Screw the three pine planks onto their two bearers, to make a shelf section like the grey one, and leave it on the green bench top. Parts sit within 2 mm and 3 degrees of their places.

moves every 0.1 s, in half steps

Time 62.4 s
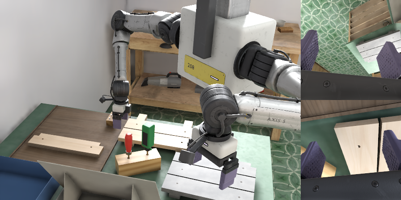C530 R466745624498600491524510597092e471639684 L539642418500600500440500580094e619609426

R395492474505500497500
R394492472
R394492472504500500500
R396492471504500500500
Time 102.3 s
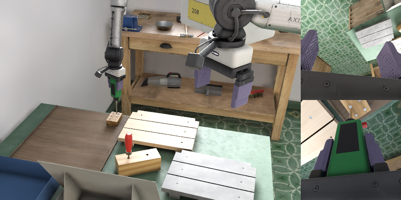C530 R461717664500600500421500562042e471591682 L539589418500600500440500580094e619556426

R501510497
R501512497
R500508500
R498506501
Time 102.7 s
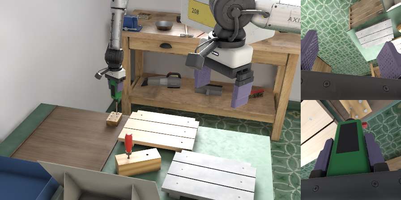C530 R461719663500600500422500562042e471594682 L539589418500600500440500580094e619556426

R500510500
hold
hold
hold
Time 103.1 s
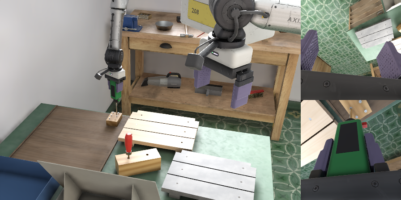C530 R461719663500600500421500562042e471594682 L538589418500600500440500580094e619556426

hold
hold
hold
hold
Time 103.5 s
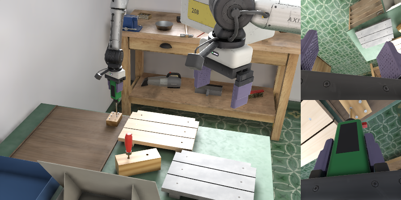C530 R460719663500600500421500562042e471594682 L538589419500600500440500580094e619556426

hold
hold
hold
hold
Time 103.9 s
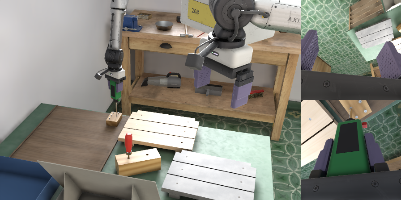C530 R461719663500600500421500562042e471594682 L538589419500600500440500580094e619556426

hold
hold
hold
R502486499
